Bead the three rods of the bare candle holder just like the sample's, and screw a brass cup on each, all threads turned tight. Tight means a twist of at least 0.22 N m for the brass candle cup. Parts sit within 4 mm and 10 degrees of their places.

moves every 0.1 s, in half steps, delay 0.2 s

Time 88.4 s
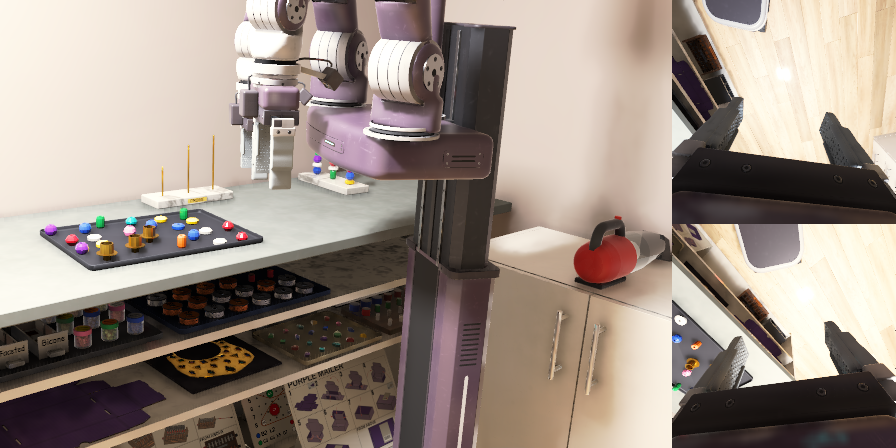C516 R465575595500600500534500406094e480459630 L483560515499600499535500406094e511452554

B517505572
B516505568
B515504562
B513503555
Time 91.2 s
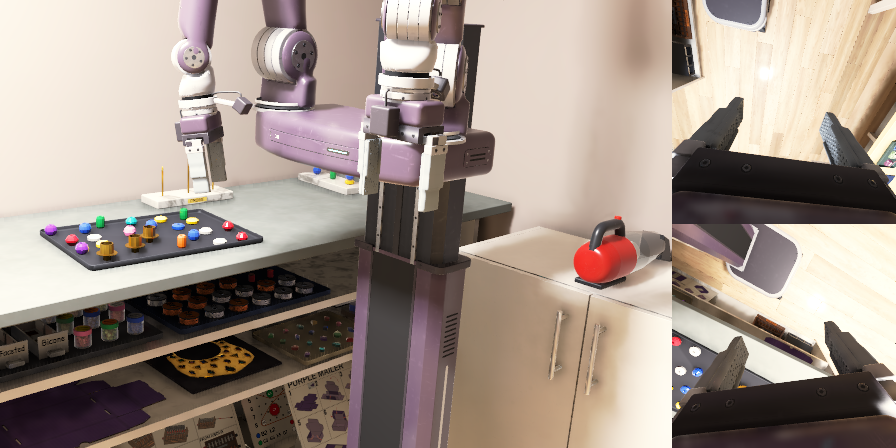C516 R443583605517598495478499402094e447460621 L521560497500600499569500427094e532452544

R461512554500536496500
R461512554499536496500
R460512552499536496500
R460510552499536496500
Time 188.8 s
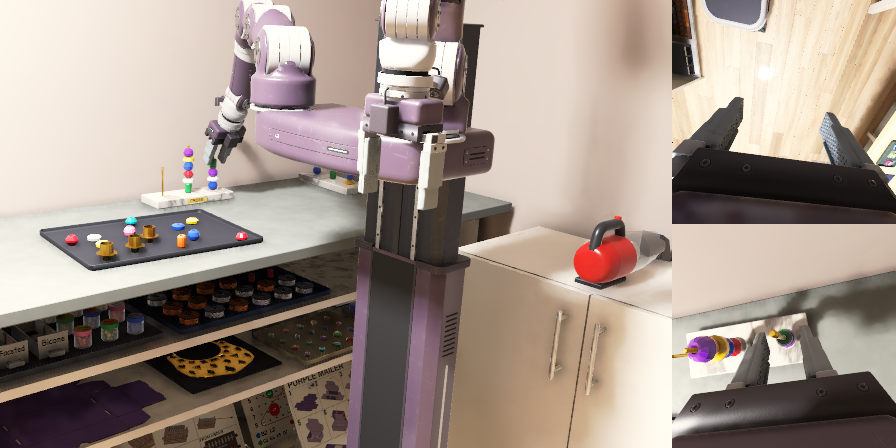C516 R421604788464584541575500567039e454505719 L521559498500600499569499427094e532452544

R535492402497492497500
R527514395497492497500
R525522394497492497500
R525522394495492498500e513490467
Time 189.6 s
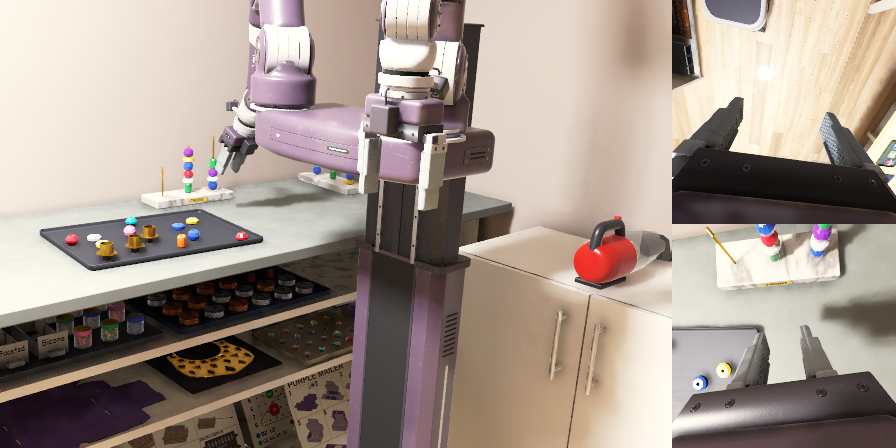C516 R434607746462586535567499575039e462492702 L521560498500600499569499427094e532452544

R524522396497492497500
R524522396497492499500
R522522399497492499500
R522524399497492497500e510514477
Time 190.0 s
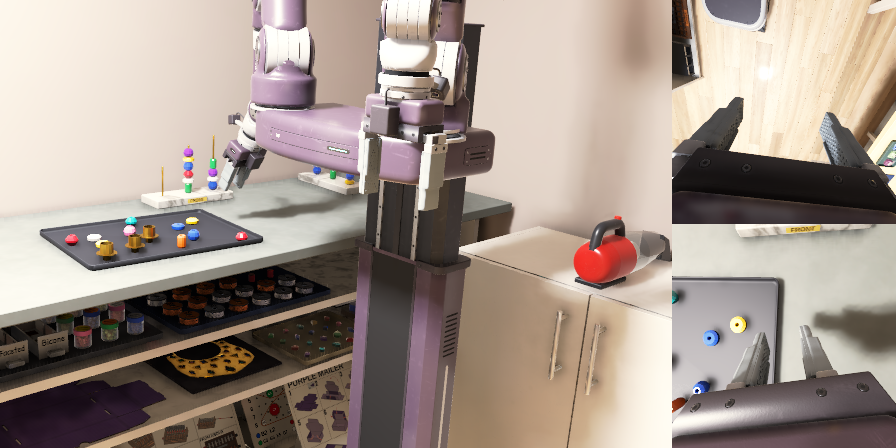C516 R440612723462587531562500578039e465494694 L521560498500600499569499427094e532452544

R522524399497492497500e510518483
R522522399497492499500e510522498 Le500502500
R521522401497492499500e509528507
R519520413497494499500e509532507
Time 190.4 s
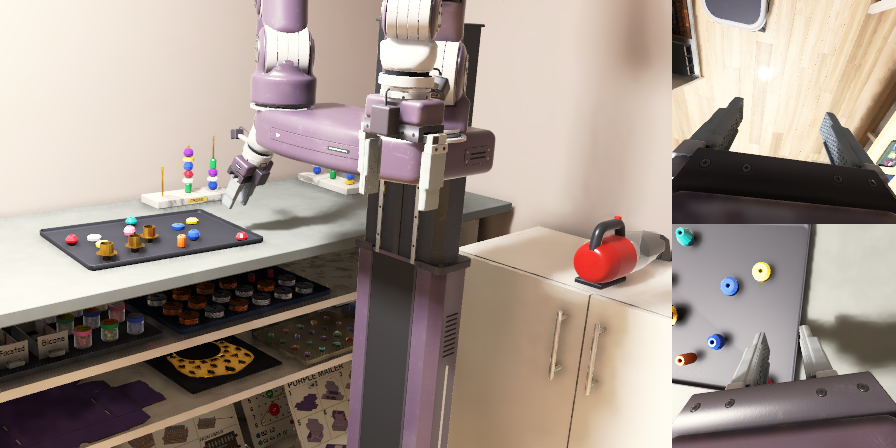C516 R445617701462588527557500582039e467497690 L521560498500600499569500427094e532452544

R514514432497494499500e509530507
R510508455e507520506
Re503510503
hold
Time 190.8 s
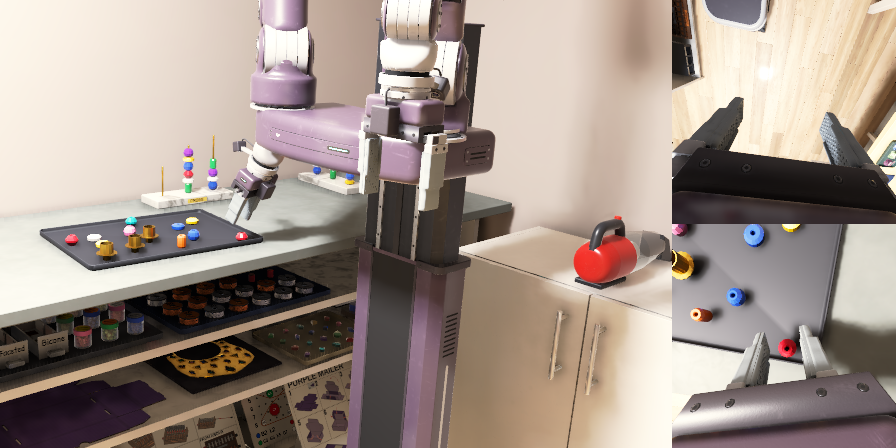C516 R448621686461589525554500584039e469503691 L521560498500600499569500427094e532452544

R500500500
hold
R501510502
R502526506e504528516
R504536505e502542523 Le502504506
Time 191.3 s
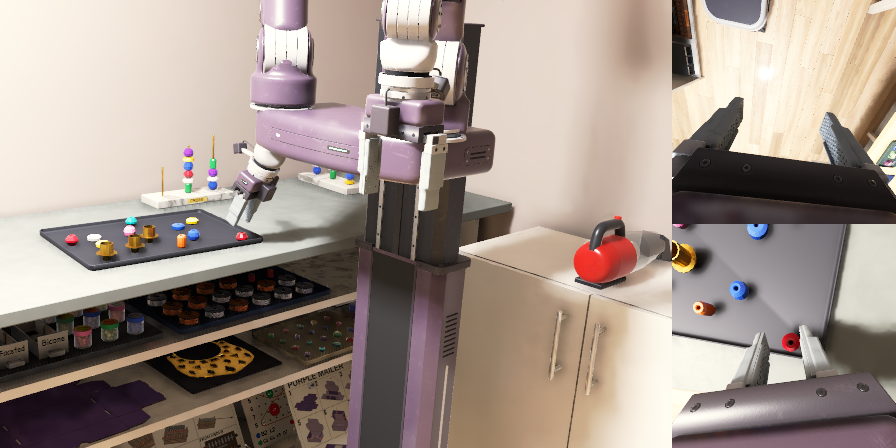C516 R449621685461589524554500584039e469505692 L521560498500600499569500427094e532452544

R503536503e501542519 Le501500502
R501528502
R500512500
hold
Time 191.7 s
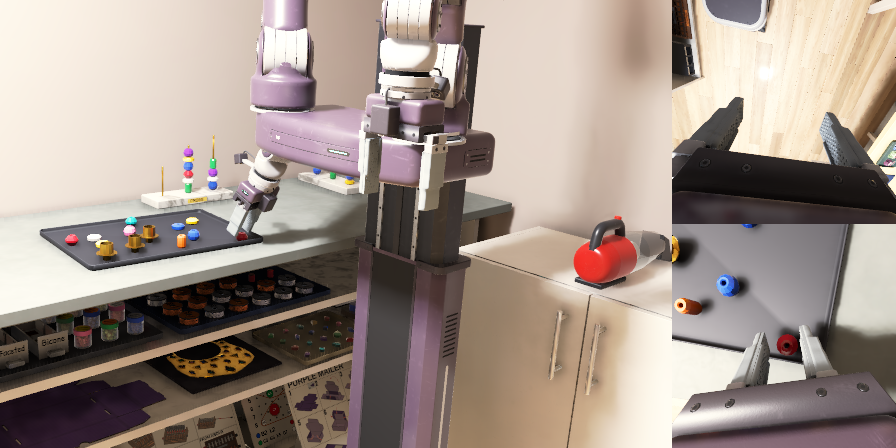C516 R449629686461589524554501584039e470513696 L521560498500600499569500427094e532453545

hold
R500500500500500500480
R500500500
hold
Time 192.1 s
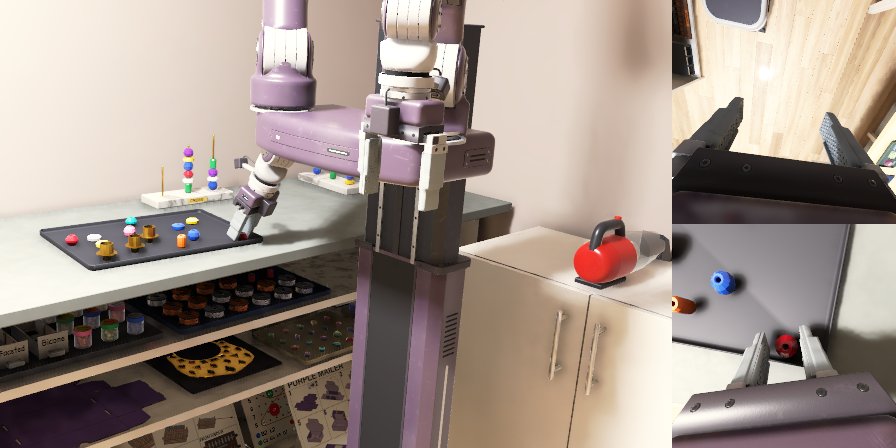C516 R449630686461589524554500584039e470514696 L521560498500600499569500427094e532453545

hold
R500484500
R500460500
R496444517500502500500
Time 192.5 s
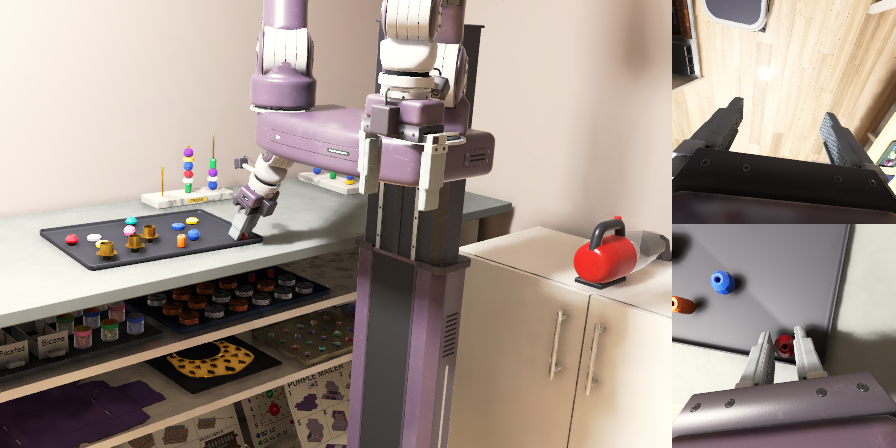C516 R449629686461589524554500584027e470512695 L521560498500600499569500427094e532453545

R488438546500506500500e482420481 Le500498500
R481444572500508500500e477422481
R475454589500508500500 Le500500500
R472464599500506500500
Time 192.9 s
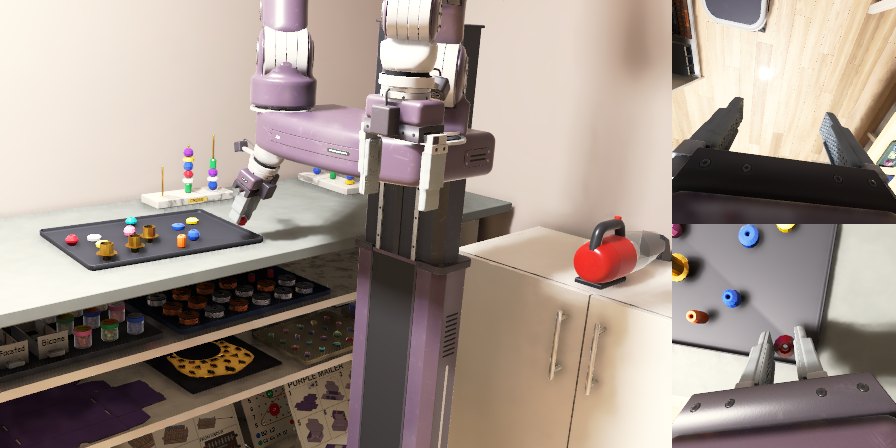C516 R448617693462589526557500582027e467496692 L521560498500600499569500427094e532452544

R473466601500506500500
R473464601500508500500
R474464598502508499500
R474464596502508499500
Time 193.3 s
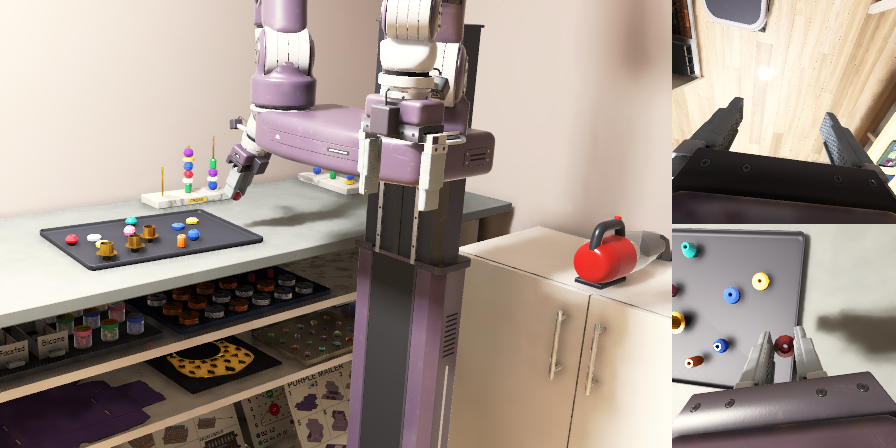C516 R441609715464589527561501579027e463488695 L521559498500600499569500427094e532452545

R472464599502508499500
R472464599502508499500
R472464599503508501500
R474464598501506502500
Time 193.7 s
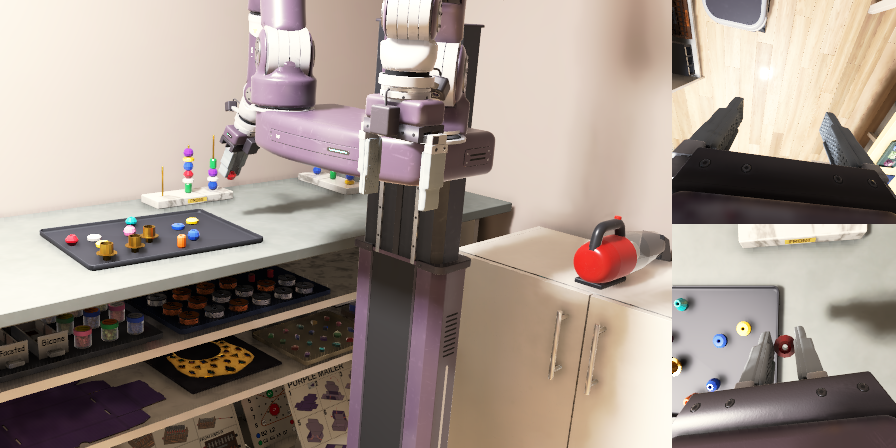C516 R435601737466589530566500575027e460483700 L521560498500600499569500427094e532453545

R475462600500508500500
R474462603503508501500
R471460602503508501500
R469458602503508501500
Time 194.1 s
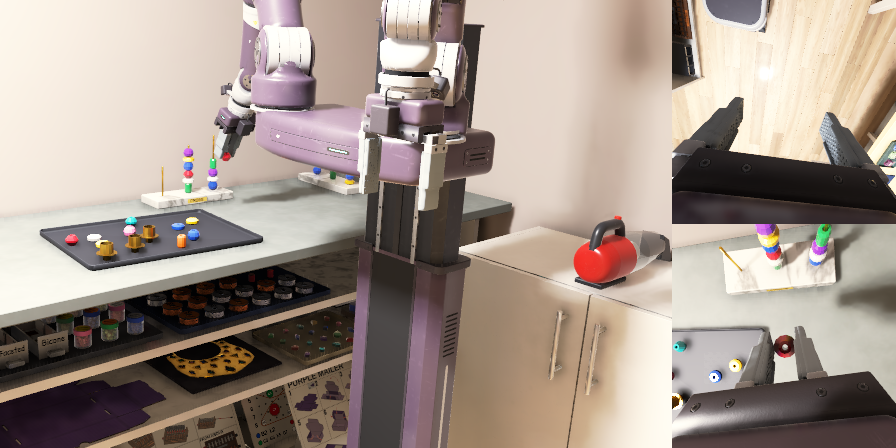C516 R429593758468590531570501572027e457481709 L521559498500600499569500427094e532453545

R471460602503508501500
R475464589503508501500
R482470569503506501500
R489478543503504501500
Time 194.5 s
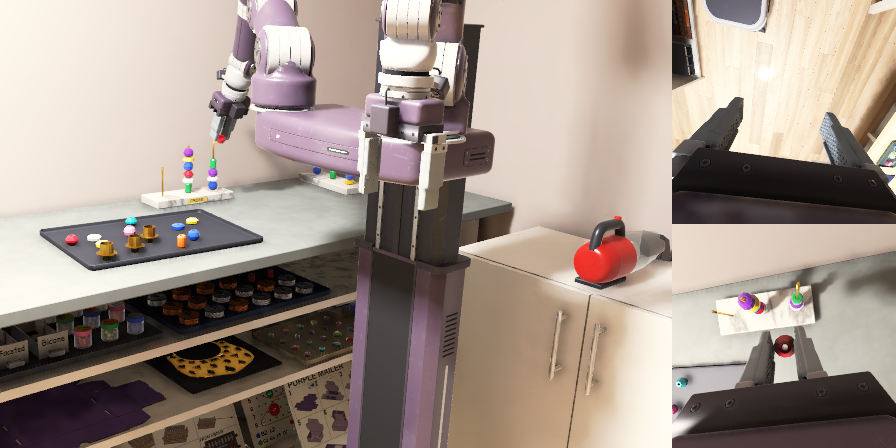C516 R423586780469590532573501568027e455488714 L521559498500600499569500427094e532453545

R494488517
R498492501
hold
hold
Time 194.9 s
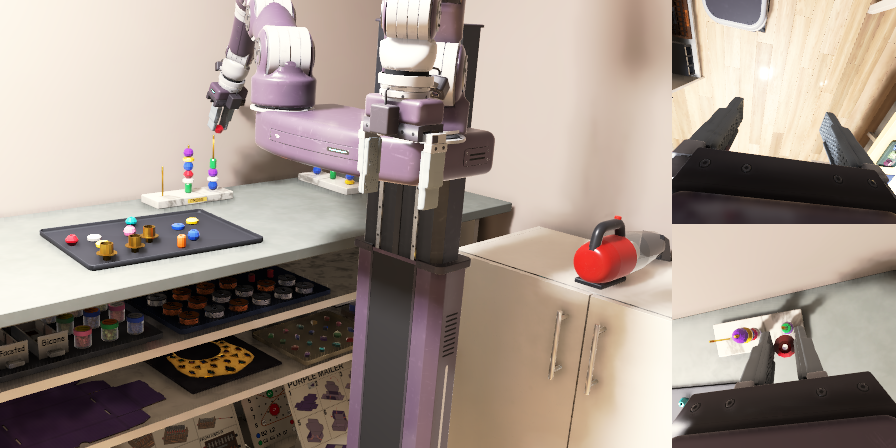C516 R421583788470589534575500566027e454490715 L521559498500600499569500427094e532452545

hold
R488500513
R478504526
R480510521
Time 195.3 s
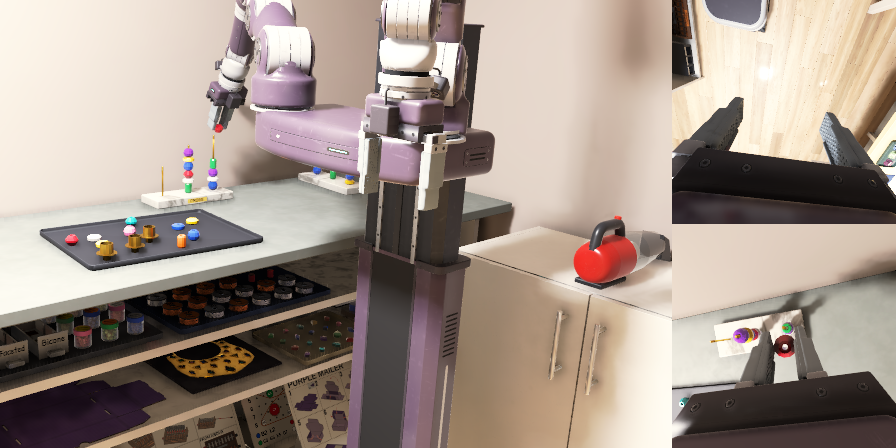C516 R421583789470589534575500566027e454492715 L521559498500600499569500427094e532452545

R487514511
R495518504
R502518499
hold
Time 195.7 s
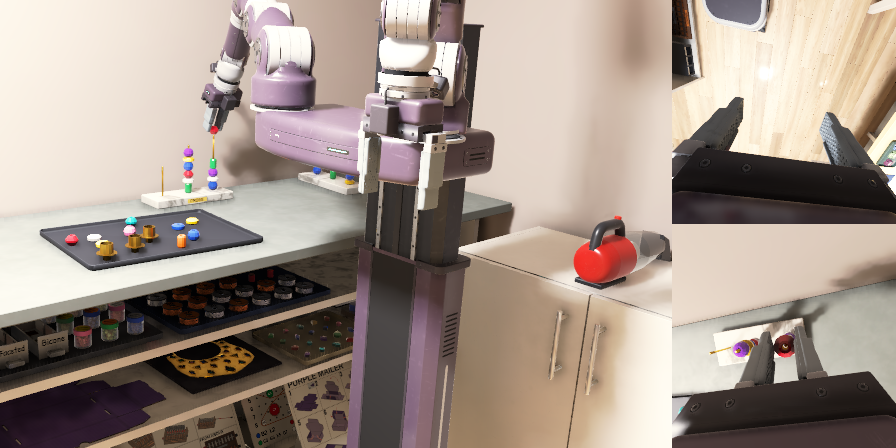C516 R417586793470589534575500566027e452498717 L521559498500600499569499427094e532452545

R500502500
hold
hold
R500516500
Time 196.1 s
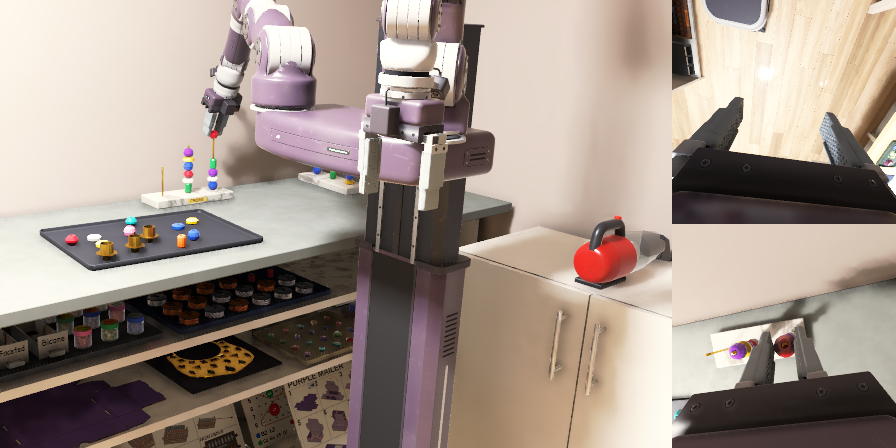C516 R417588793470589534575500566027e452499718 L521560498500600499569500427094e532452545

R500532500
R500552500
R498558501
R500548500
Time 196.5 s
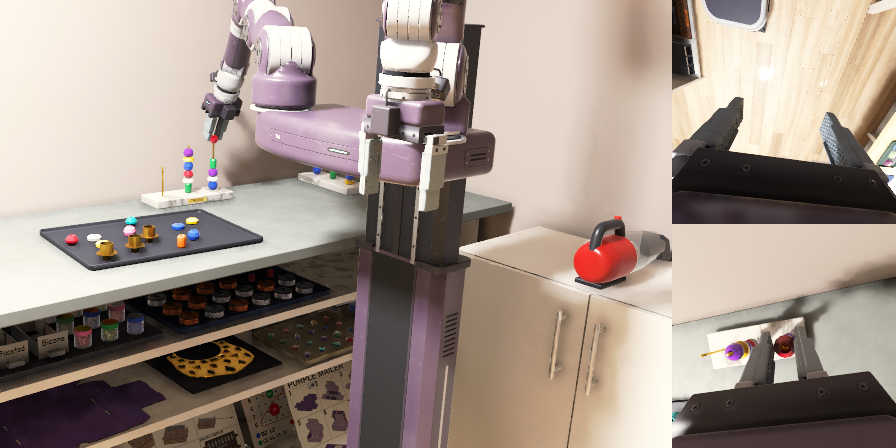C516 R417594793470589534575500566027e452504719 L521560498500600499569500427094e532453545

R500530500
R500514500
hold
hold
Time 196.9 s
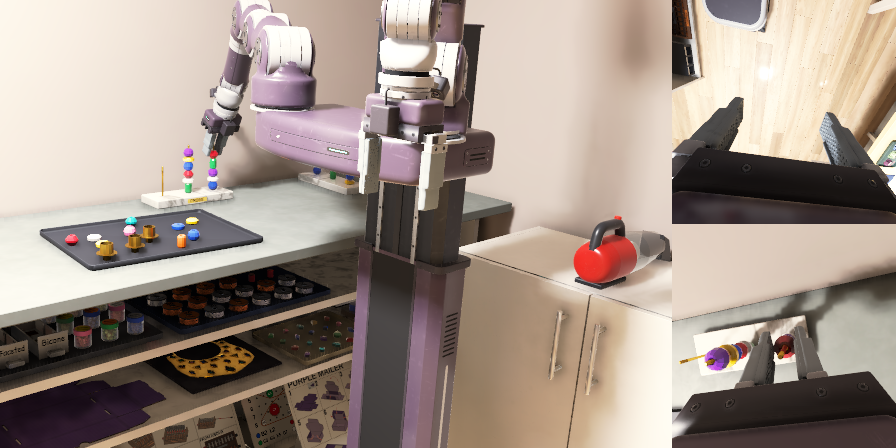C516 R417602793470589534575500566027e451510720 L521560498500600499569500427094e532452545

hold
R500502500500500500515
hold
hold
hold
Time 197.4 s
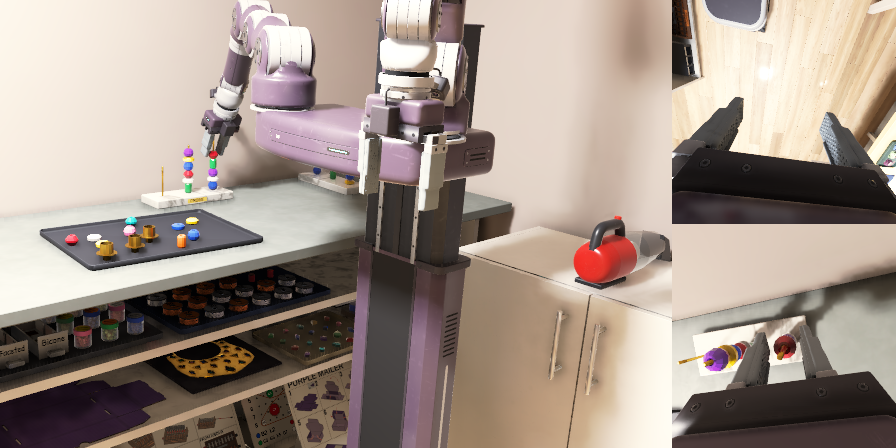C516 R417603793470589534575500566042e451510720 L521560498500600499569500427094e532453545

R508486488
R518470476500498500500
R525458456500492500500
R528452435501486502500
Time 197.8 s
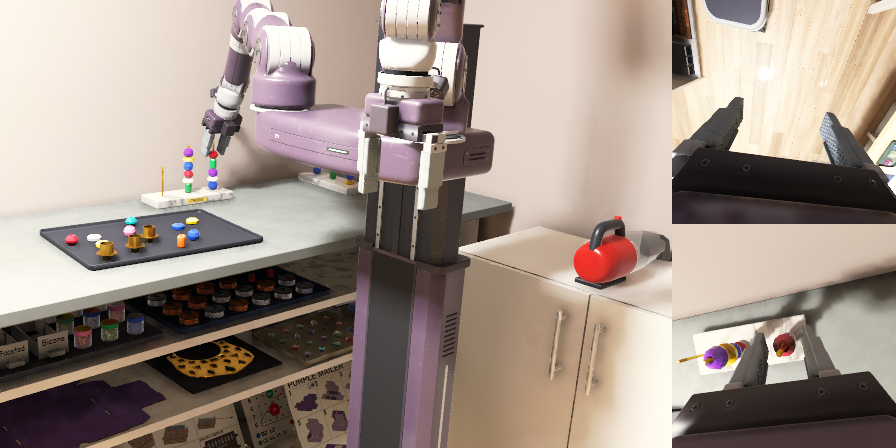C516 R419600791470589534575500567042e452505720 L521559498500600499569499427094e532452545

R508466417501480502500
R480492407500478500500
R460514404500478500500
R453524402501478502500
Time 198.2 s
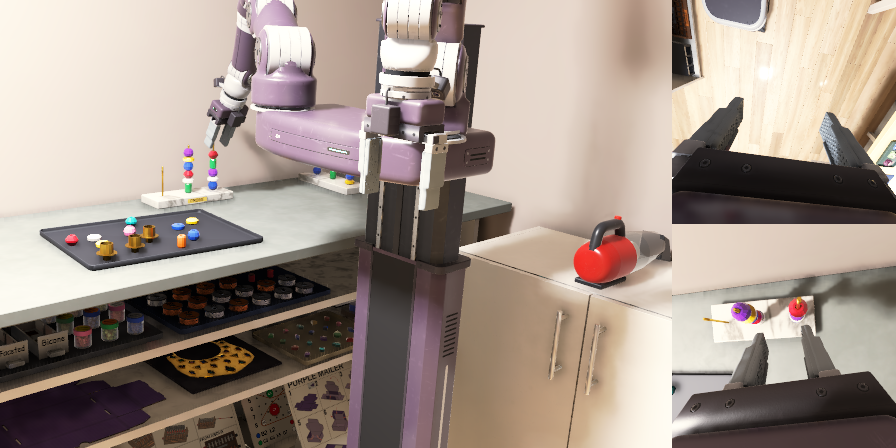C516 R420594775464588531565500576042e454490714 L522560498500600499569499427094e532452545

R450526401499478503500
R454524404499480503500e463496482 Le500502500
R453524402499480503500
R452524405501480502500
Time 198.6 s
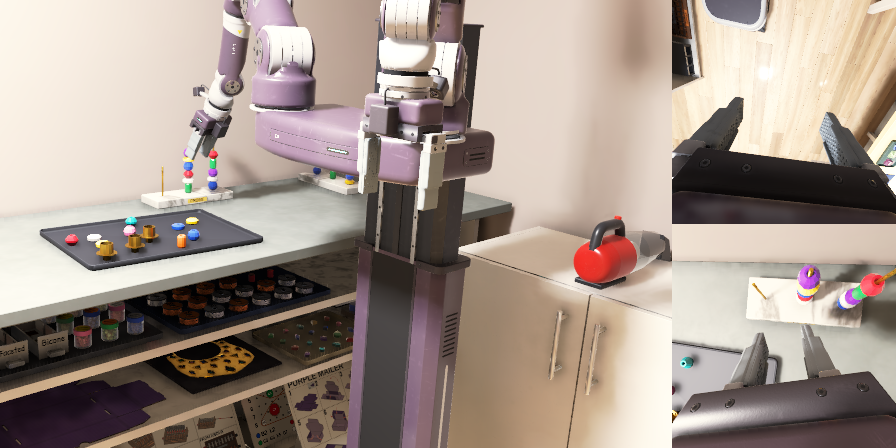C516 R409599754459587526553500585042e446488709 L521560498500600499569499427094e532453545

R452524405501480502500
R452524405499480503500
R453522407499480503500
R454522406501480504500
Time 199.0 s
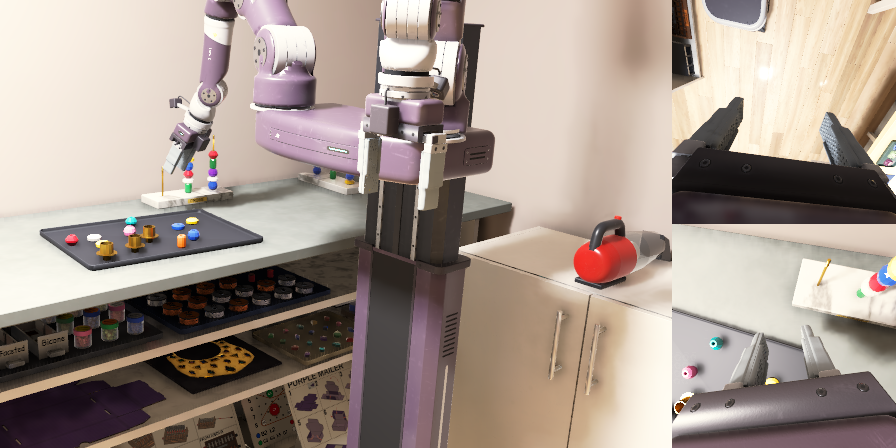C516 R398605734455587520540500592042e437490703 L521560498500600499569499427094e532453545

R455522408501480504500
R453524407499478503500
R453524407499478503500e447522465 Le500502500
R453524407500480504500e446522461
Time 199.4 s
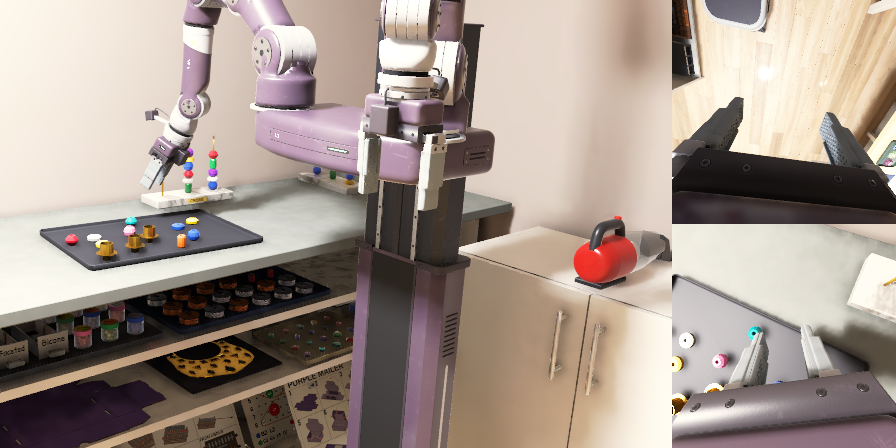C516 R388611713451586513525499597042e427494694 L521560498500600499569499427094e532453545

R453524407500480504500
R453522409499480503500
R454522411499480503500
R456522410500480504500
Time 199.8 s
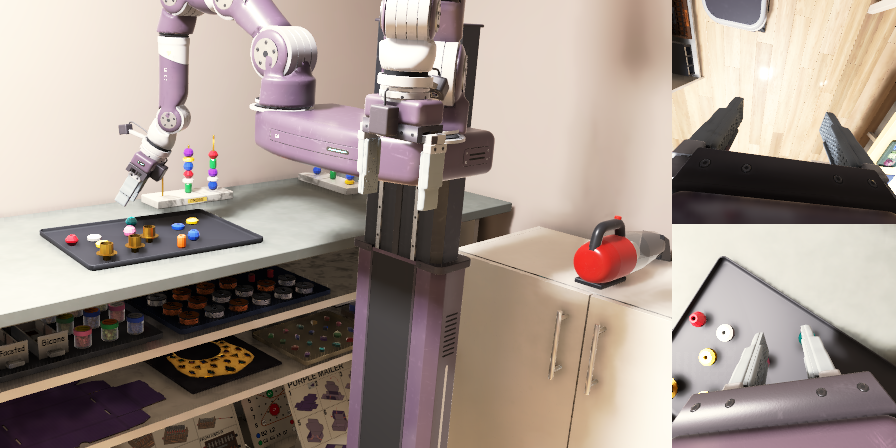C516 R377616693448585506510499599042e416499684 L521560498500600499569499427094e532453545

R460518419498482505500
R469514437497486503500
R480508461
R492502484498496501500
